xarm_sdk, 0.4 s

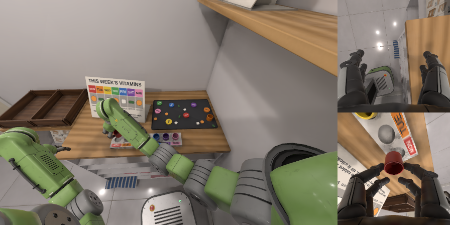R 523 238 107, 21 26 -94, -77 64 0, 37, tips 18 -26 147, 18 27 147, -18 18 144, -18 -18 144. L 383 504 113, 8 27 -96, 96 -29 0, 126, tips 18 74 147, 18 -74 147, -18 -74 147, -18 74 147. Base. Camera 109 -12 692, 64 -13 -76, -19 -98 0
right.set_servo_cartesian([523.4, 237.6, 106.8, -180.0, 19.6, -129.5])
right.set_gripper_position(252)
right.move_thumb(18.5, -25.9, 146.5)
right.move_index(18.4, 27.4, 146.6)
right.move_middle(-18.4, 17.6, 144.5)
right.move_ring(-18.4, -18.0, 144.4)
left.set_servo_cartesian([383.1, 503.9, 112.6, 180.0, -16.2, 73.3])
left.set_gripper_position(850)
left.move_thumb(18.4, 74.0, 146.6)
left.move_index(18.4, -74.1, 146.5)
left.move_middle(-18.4, -74.1, 146.5)
left.move_ring(-18.4, 74.1, 146.5)
base.move(0.0, 0.0, 0.0)

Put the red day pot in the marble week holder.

right.set_servo_cartesian([518.8, 255.6, 97.3, -180.3, 20.0, -129.1])
right.set_gripper_position(151)
right.move_thumb(18.5, -17.5, 144.4)
right.move_index(18.4, 13.9, 143.1)
right.move_middle(-18.4, 13.6, 143.5)
right.move_ring(-18.4, -14.6, 143.5)
left.set_servo_cartesian([383.2, 503.6, 112.7, 179.9, -16.2, 73.3])
base.move(-0.1, 0.0, 0.0)
